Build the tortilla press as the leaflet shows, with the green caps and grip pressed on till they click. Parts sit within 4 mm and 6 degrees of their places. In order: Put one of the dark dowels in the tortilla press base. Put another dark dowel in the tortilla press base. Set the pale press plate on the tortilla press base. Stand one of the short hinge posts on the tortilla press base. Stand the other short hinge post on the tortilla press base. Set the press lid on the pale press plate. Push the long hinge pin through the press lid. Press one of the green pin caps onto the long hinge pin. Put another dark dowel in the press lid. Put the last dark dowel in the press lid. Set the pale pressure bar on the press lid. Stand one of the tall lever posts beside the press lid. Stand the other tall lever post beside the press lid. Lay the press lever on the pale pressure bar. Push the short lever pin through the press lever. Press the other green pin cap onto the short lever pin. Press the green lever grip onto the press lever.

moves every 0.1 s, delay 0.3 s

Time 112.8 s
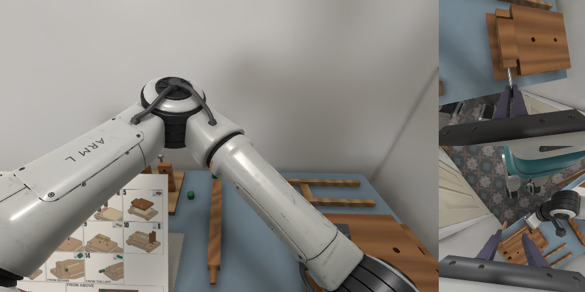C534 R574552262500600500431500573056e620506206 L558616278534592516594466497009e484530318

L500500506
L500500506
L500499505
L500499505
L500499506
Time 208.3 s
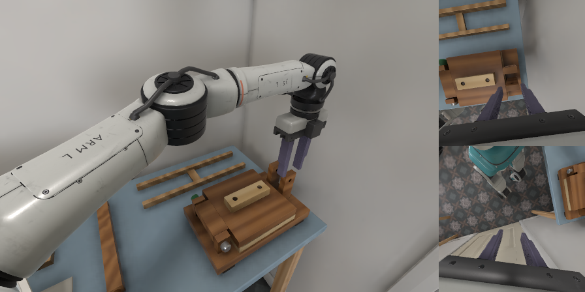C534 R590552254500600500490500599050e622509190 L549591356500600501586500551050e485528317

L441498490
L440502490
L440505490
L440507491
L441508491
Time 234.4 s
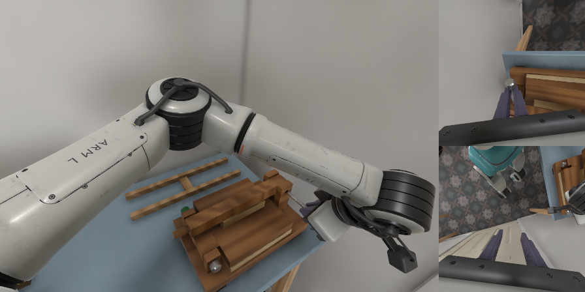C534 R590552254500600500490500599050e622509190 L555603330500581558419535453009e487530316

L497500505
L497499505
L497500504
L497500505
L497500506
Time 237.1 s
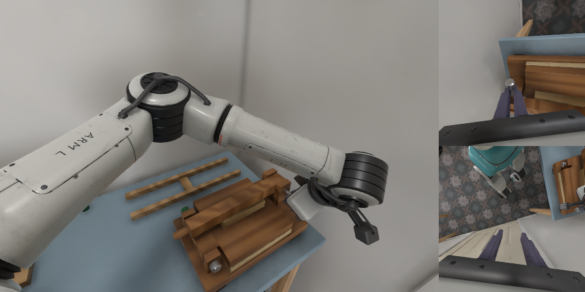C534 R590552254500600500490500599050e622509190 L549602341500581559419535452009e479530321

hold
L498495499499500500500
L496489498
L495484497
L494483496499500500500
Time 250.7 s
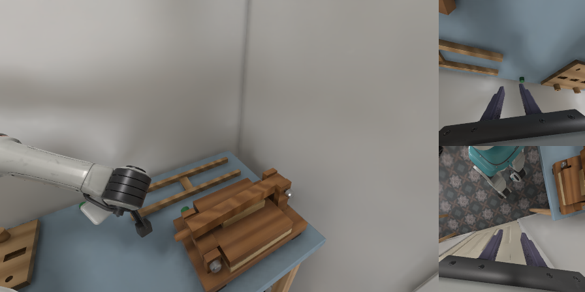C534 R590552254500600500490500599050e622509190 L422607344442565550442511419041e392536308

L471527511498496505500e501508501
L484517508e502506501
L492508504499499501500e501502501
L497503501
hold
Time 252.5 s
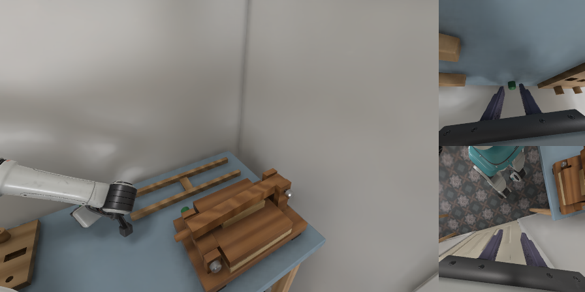C534 R590553254500600500490500599050e622509190 L398625354429557540451500413041e388544304

hold
L496503502
L491507505500499500500
L490508505
L492507504
L494504503
L497502502
hold
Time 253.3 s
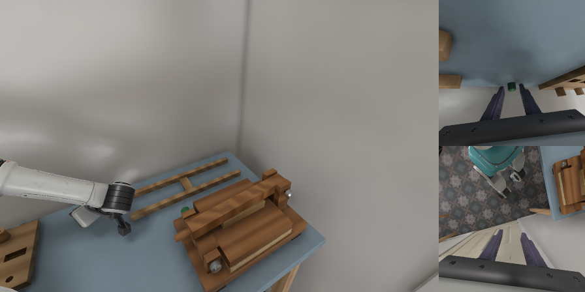C534 R590553254500600500490500599050e622509190 L395627355428557540451500413041e388544304

hold
L500500500500500500460
hold
hold
hold
hold
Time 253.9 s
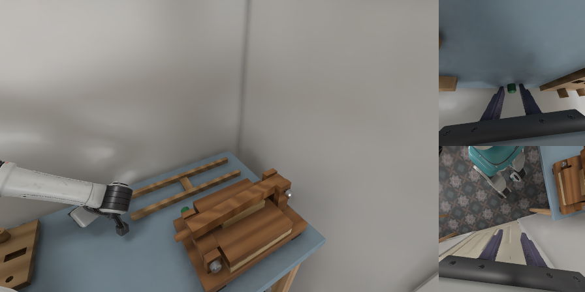C534 R590553254500600500490500599050e622509190 L393629356428557540451500413041e388544304

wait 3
R493509514500505500500 L500491500
R486518530500510500500 L503482500499500499500
R480525542500515500500 L516478502496502493500
R477529548500519500460 L531476503492504487500
R476531550501521500460e486490548 L546478505488506484500
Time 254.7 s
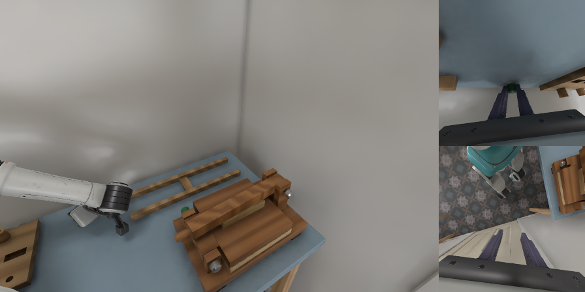C534 R589554256500600500493500600050e622508192 L393627356428557540451500413022e387544303

R476532551501521500460e483493548 L557482507485508482500
R476532551501522500500e480497549 L562486507484508482500
R476531551501522501500e477502549 L563488507485508483500
R476531551502522501467 L564489506486508483500
R476531552502523500500 L564490506486508484500e525488523
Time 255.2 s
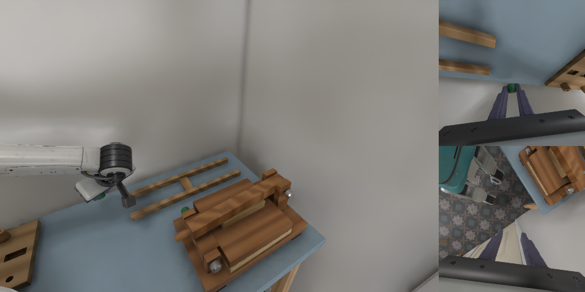C534 R577569281501600499527501596050e616503218 L413615358448579533443497418022e385540301

R475531552501523500500 L564491506486508484500e528487523
R476532551501522500500 L564491505487508484500
R476532551502521500500 L564491504488508484500
R477529550502519500500 L564491504489508484500
R480525542501515500500 L564492504489508484500
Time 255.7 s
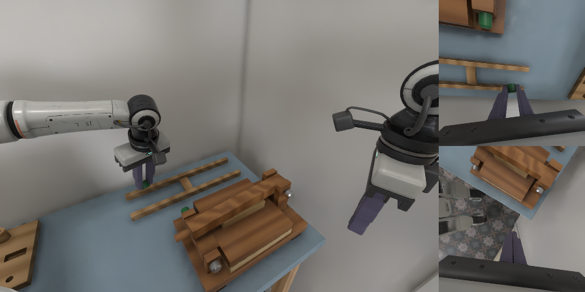C534 R564586309500600499564501577000e601507245 L448609361479597514430495428022e398534313

R485519531501511500500 L564492504489508485500
R492511519502507500500 L564492504490507484500
R497504509 L564492504490507484500
R499501503501501500500 L564492503491507484500
L564493503491506484500
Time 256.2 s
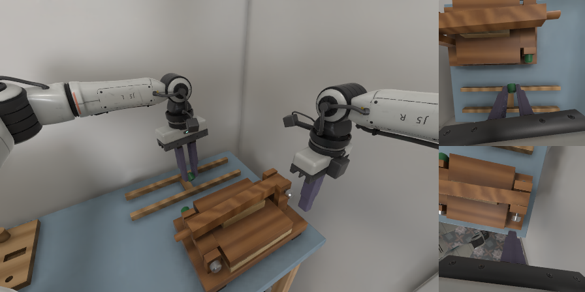C534 R553601332500600499585501553000e581520264 L483604363508599492420502440022e417533324

L559496504491505484500
L555497504492505484500
L544500504494503487500
L532503504495502490500
L519504504496501493500
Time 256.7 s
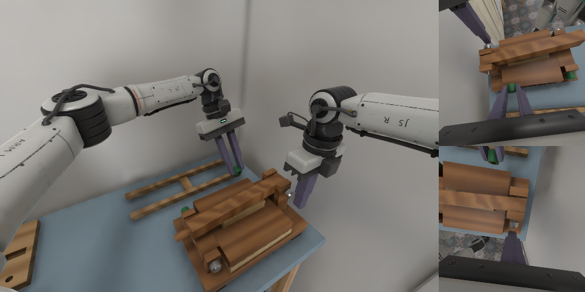C534 R552602334500600500586500551000e579522265 L518600365534589471415516449022e443540329

L509503502498500497500
hold
hold
hold
hold
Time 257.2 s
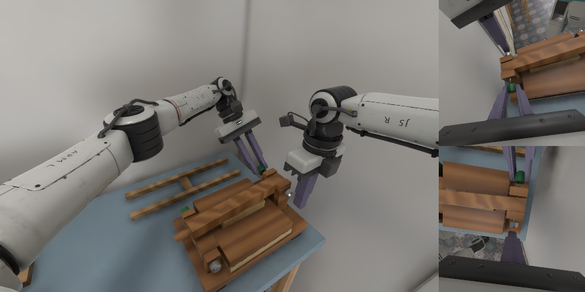C534 R552602334500600500586500551000e579521265 L533601366547579461417526451022e464545327

L500500500
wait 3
R500500502
R498500504 L500499500500500499500
R497500505
R497500505 L500500499
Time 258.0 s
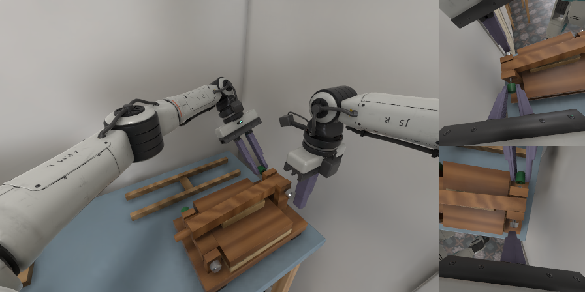C534 R552602334500600500586500551000e579521265 L534601366547579462417526451022e464544327

R497501505 L501500498
R497501505 L501500498
L501500497
L502500496
L503500495
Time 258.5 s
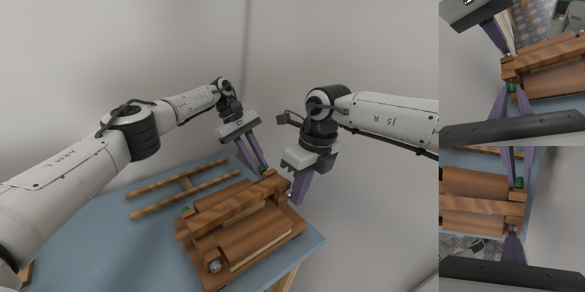C534 R550602337500600500586500551000e576523267 L534601365548579462417526451022e463545327

L503500495
L503500495
L503500495
hold
hold
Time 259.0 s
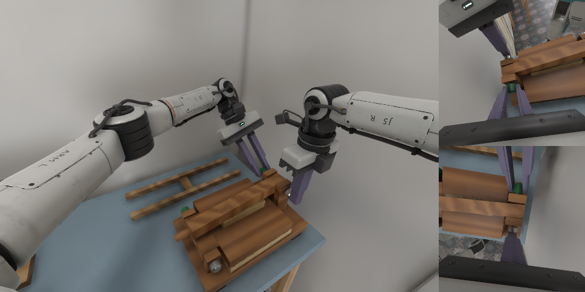C534 R550602337500600500586500551000e575524267 L535601363548579462417526451022e459545328

L500500499
hold
hold
R498499502 L501500498499500500500
R496499504 L503500496
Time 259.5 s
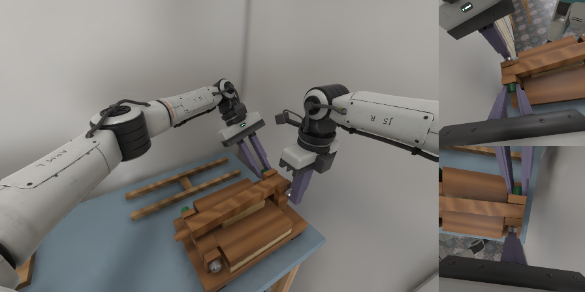C534 R550602337500600500586500551000e575524267 L536601362548579462417526451022e458545328

R495499505501500500500 L504500494499501500500
R494499507 L506500492
R493499508502499501500 L508499489498502499500
R492499509503499502500 L509499487
hold
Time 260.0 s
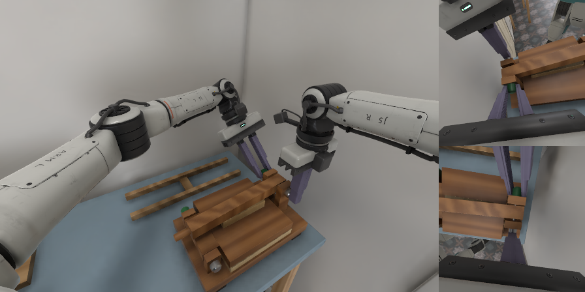C534 R550602338501600499586500551000e573524268 L536601362547579462417526450022e458545328

hold
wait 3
R494499505 L507499490
R496500502502500502500 L505499493
R499500499501500501500 L504500496499502499500
R501500497 L502500499
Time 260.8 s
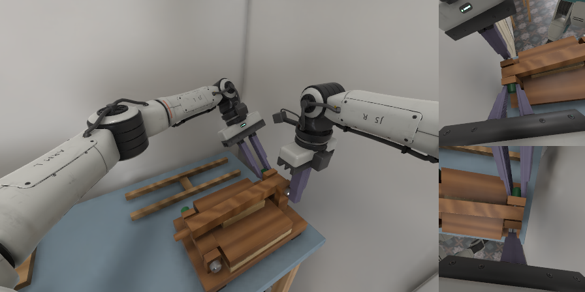C534 R550602338501600499586500551000e572525268 L536601362547580463417525450022e457545328

R502500496500500500500 L500500500
R503500496
R502500497 L500500501500499500500
L500500500500499500510
L500500500500500500507
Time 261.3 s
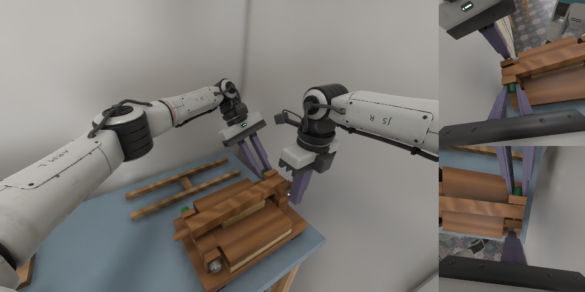C534 R550602337501600500586500551000e575523267 L536601361547579461416526451022e459545328

hold
hold
hold
hold
hold
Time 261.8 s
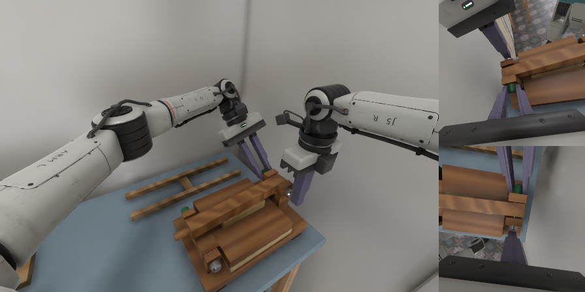C534 R551602336501600500586500551000e576523266 L536601362547579461417526451029e459545328

hold
R501490499 L494491504
R503479499501498500500 L486482508501500500522
R507470502506494499500 L469481508504502503500e475483504
R509468506510488497500 L453486504506503507500
R504472506511483496500 L442491498504500511500
R497479503509479495500e509479487 L437495493500496514500
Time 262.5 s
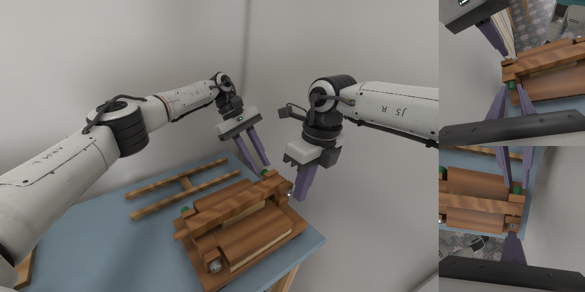C534 R551596336501600501585499553000e576521266 L532596364547580462416526452029e457543328

R494484501508477494500 L436498490498493516500
R495487502506476494500 L437500487498491516500
R496490503504478494500 L437502484497490516500
R498493505503481494500 L437504482497489516500
R500494507502481494500 L438505480497488516500
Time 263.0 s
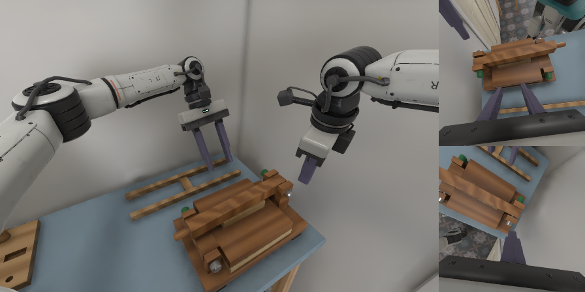C534 R552584338505598521559480578000e583509259 L499593361528590467415508447051e432535328

R502494509501479494500 L440505479497487516500
R505495514500475493500 L440507478497487516500
R508498519499472492500 L440507478497487515500
R508505523498470492500 L441507476498486515500
R507513524497470493500 L441507475498485515500
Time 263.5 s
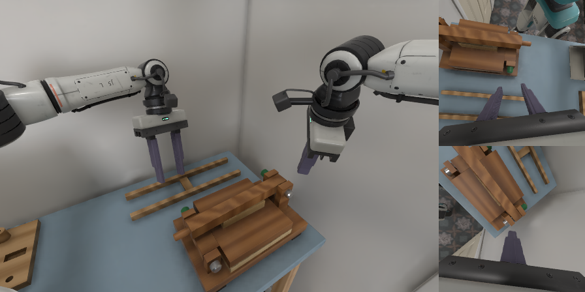C534 R552579342507596527521472594000e584508258 L465595351508594468431482430051e409534320

R503526522495471494500 L442508475498485515500
R496536518495473495500 L442508474498485515500
R491537511496480497500 L442508473499485515500
R490530505497487498500 L445507474499486514500
R493517502498493499500 L457505479499488512500
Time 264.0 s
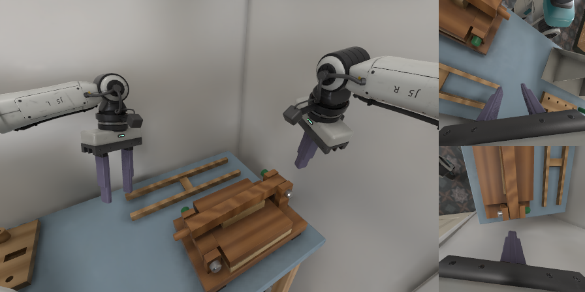C534 R555587354504597524466479592000e577519265 L433599338492593465461465415051e390537306

R497507501 L470504485500491509500
R500503501 L476503487500494507500
R500503500500500500500 L476503487500494506500
L470505485500492508500
Re500501500 L457506478500488512500e488497475
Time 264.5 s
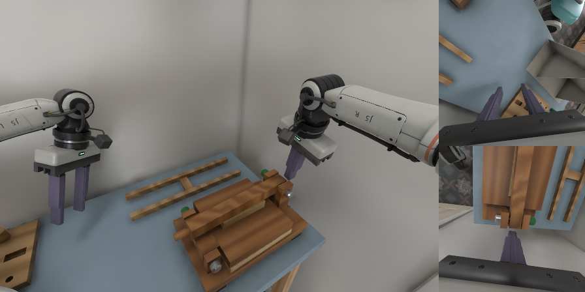C534 R551598356502598520450484585000e568529270 L409603326480590462489459409051e379540292

L447507471500485514500e488494468
L445507469500484515500e489488467
R500500500 L446507469501485515500e492479470
L446507468501485516500e495471474
L446506468500485516500e499470481
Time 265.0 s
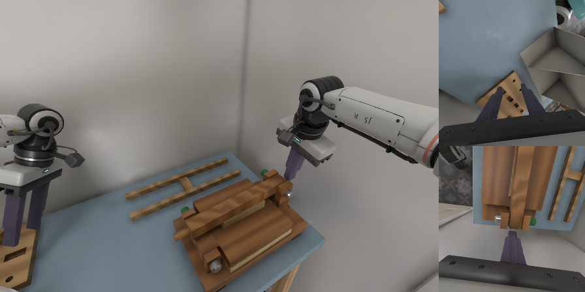C534 R551599356502598520450484585000e568530270 L387606314471585457517460410051e372540279

L446506468500485516500e500476484
L447507466500486516500
L448507465500486516500
L449507464500486516500
L450508463500486516500e500497496
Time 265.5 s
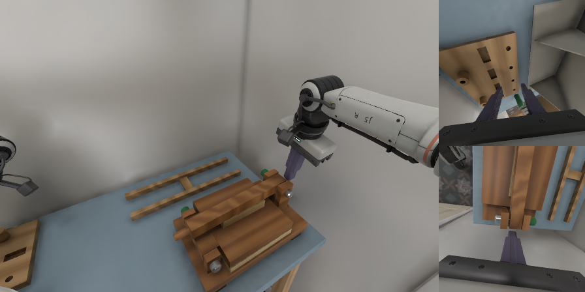C534 R551599356502598520450484585000e568530270 L357609297461576447552471420051e370526267

L452508461498486516500e500501501
L454508459497486516500e500505507
L461508461496487515500e500508510
L472508468495490512500e500511512
L483507478496493508500
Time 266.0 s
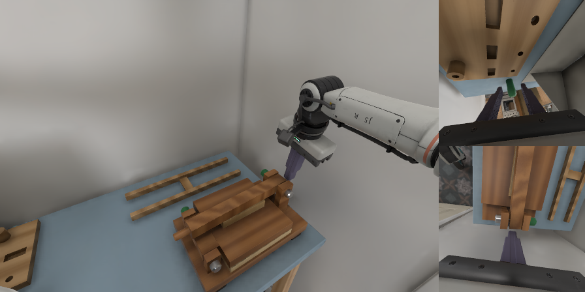C534 R551599356502598520450484585000e568530270 L329613276457562434578490439051e370523264

L492505489498496504500
L497502496
L500500499
hold
hold
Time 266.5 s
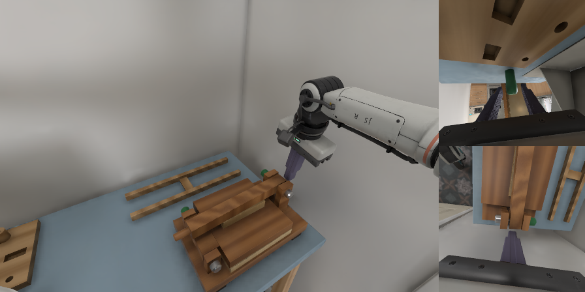C534 R551599356502598520450484585000e568530270 L317617263458550424587500451051e370528269

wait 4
L500501500
L499503500
L496506495
L493507489499500500500
L494505490
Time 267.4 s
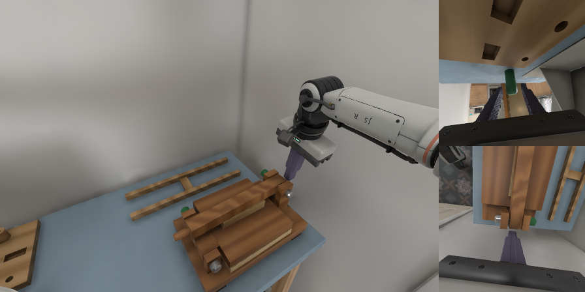C534 R551599356502598520450484585000e568530270 L317617263458550425587500451051e370528269

L498503495
hold
hold
hold
L499500500500500500460
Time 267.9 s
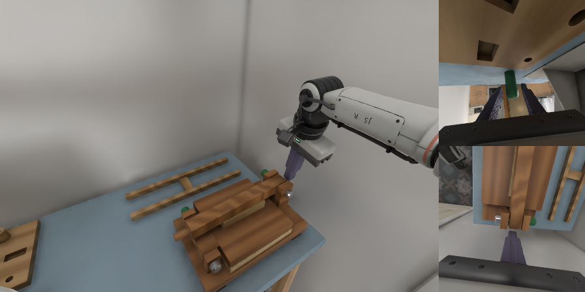C534 R551599356502598520450484585000e568530270 L315620260458550424587499451051e371529270

L500500500500500500460
L500501500500500500460
L500500500500500500460
L500500500500500500467
hold
hold
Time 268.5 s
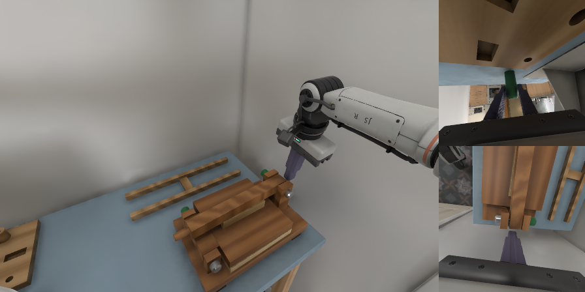C534 R551599356502598520450484585000e568530270 L315620260458550424587500451032e370529270

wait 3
L500491500
L503483501501500499500
L516480505502498492500
L531480511503497484500
L546482516504496479500e500487477
L557485518504496478500e500492479
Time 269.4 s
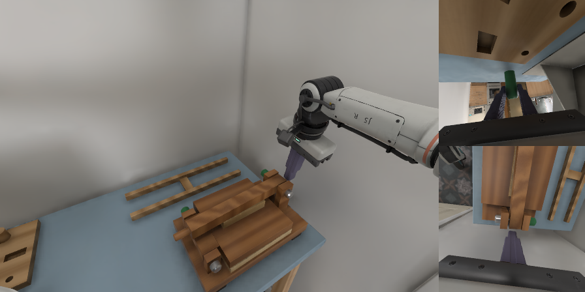C534 R551599356502598520450484585000e568530270 L317615260459551425587498451031e370526268

L562489518504496479500e501493487
L562491518504496480500e503489497
L563492518504496481500e504487503
L564493518504496481500e503491503
R500500500500499500500 L564494518504497482500e503492504
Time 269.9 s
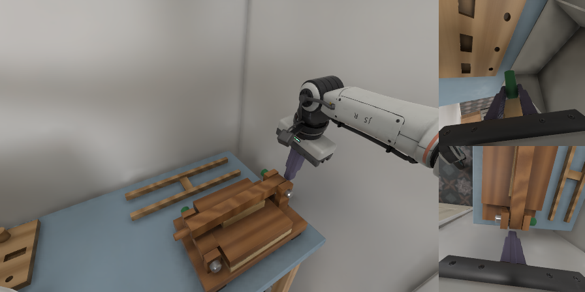C534 R551599356502598520450484585000e568530270 L344607269486568428584470455031e370519257

L564495518505497483500e501497501
R500500500500500500500 L564495518505496483500e499503500
L564495519506496483500e498507500
L564496519506496483500e497509501
L564496518506496484500e497511503
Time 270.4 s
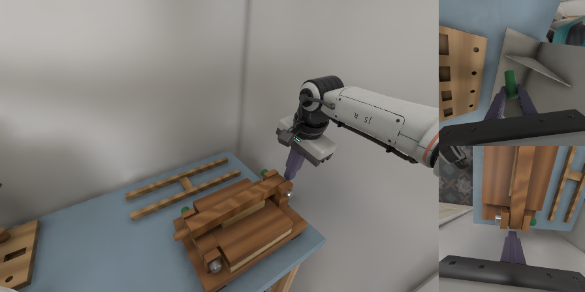C534 R551599356502598520449484585000e568530270 L379603278512574434572448455031e372515258

L564497519506496484500
L565497519507496485500
R500500500 L565497519507496485500
L564497518508495485500
L564499518508495485500
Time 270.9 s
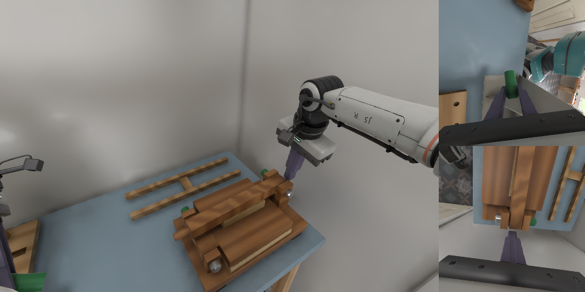C534 R551599356502598520450484585000e568530270 L413600288538574444557434452031e371519259

L564500519509494485500
L564501519510494485500
L560503519510493486500
L546506515509493489500
L531507511507494492500
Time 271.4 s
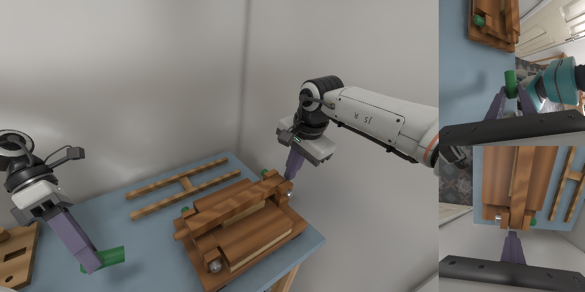C534 R551599356502598520450484585000e568530270 L447599297560568458543428445031e370525265

L517506506504496495500
L508503503502498497500
L503501502
hold
hold
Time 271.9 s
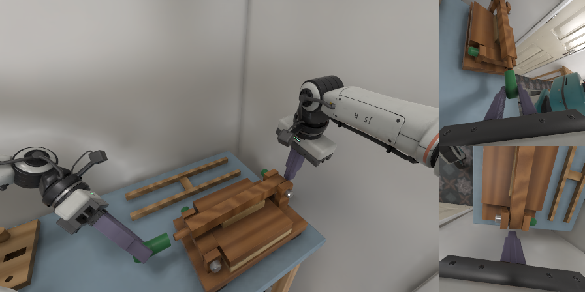C534 R551599356502598520450484585000e568530270 L465602303574562472536429439031e370529270

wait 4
R499500499 L500500499
R497500498 L501500498501501500500
R496500497 L502500497
R496500496 L502500497
R497500497 L503500499
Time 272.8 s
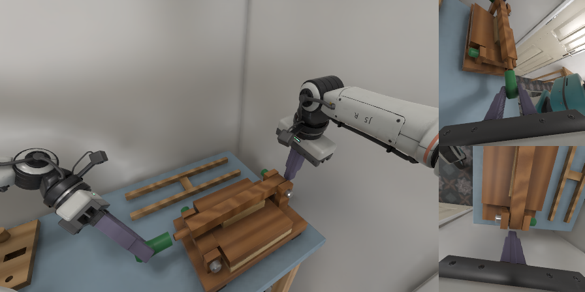C534 R551599356502598520450484585000e569529270 L466602303574561473536429439031e370529270

L504500501
L504500502500501499500
L504500503
L505500503
L505500504
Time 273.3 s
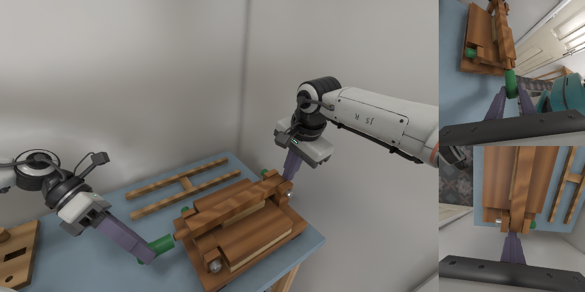C534 R549599354502598520450484585000e570529269 L467602302574562473536430438031e371530271

R498501499499500500500 L506499504500499500500
R497501499499500500500 L507499504
R500500500500500500500 L500500500500500500500
hold
hold
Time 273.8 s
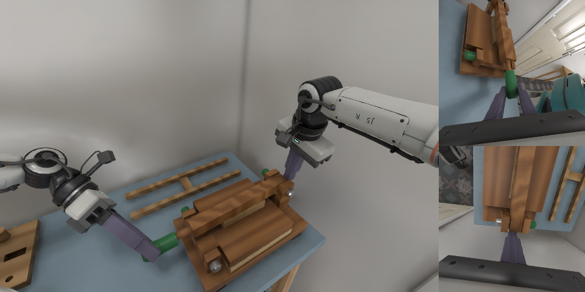C534 R550599355503598520450484585000e570529269 L469602304574561472535429439032e371531274

hold
hold
hold
L495499497501499499500
L491499495
L493500495500500500500
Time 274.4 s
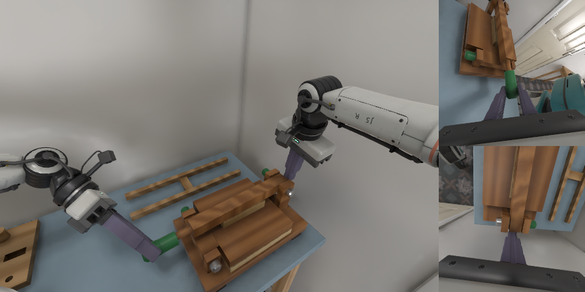C534 R550599355503598520450484585000e570529269 L469602304574561472535429439031e371531274

L497500498
L500500500
hold
hold
hold
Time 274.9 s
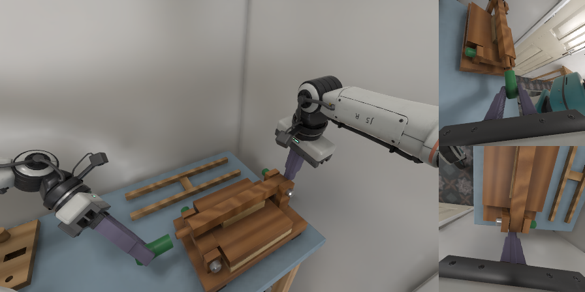C534 R550599355503598520450484585000e570529269 L467602302574561472535430438031e370529270

hold
L500500501
R500500501 L500500502
R500501501499499501500 L501500503
L503500503
R500500500500500500500 L504500503
L504500503
R501500501 L504500503
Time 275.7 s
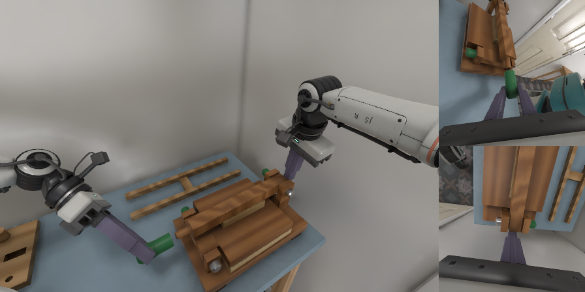C534 R550599355503598519450485585000e569529270 L467602303574561472535430438031e371530271

L505500503
L505500503
L505500503
L505500503
L505500503
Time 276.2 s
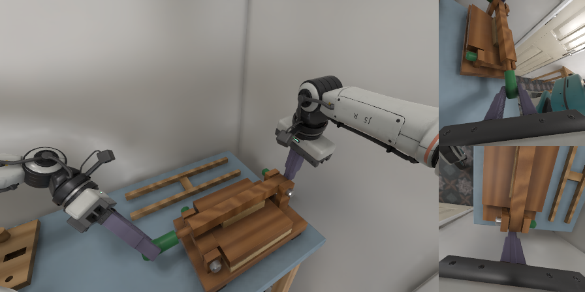C534 R550599355503598519450485585000e569529270 L469602304574561472535430438032e371531274

L503499502
hold
hold
R498500498 L504500501500500499500
R495499496 L507500503
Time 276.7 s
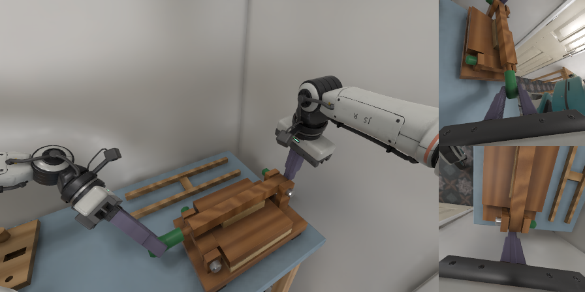C534 R550599355503598519450485585000e568529270 L472602306574561472535430438031e372532276

R495500497 L509500505
R496500498500500501500 L509500506500500499500
R496500498 L507500504
R495501498 L505499504
R492501497 L505499505
